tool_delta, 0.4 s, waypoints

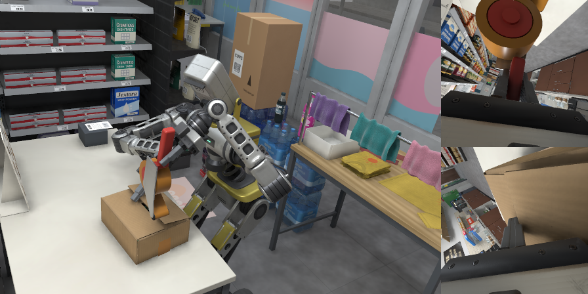R -201 836 1161, -49 56 -67, 48 81 34, 0. L -100 571 994, -67 63 -39, 61 17 -77, 22. Base. Camera 956, 5 46 89, 99 -12 0

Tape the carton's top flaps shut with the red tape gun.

R501502502499500500500 L500426518492500510479 B500500500
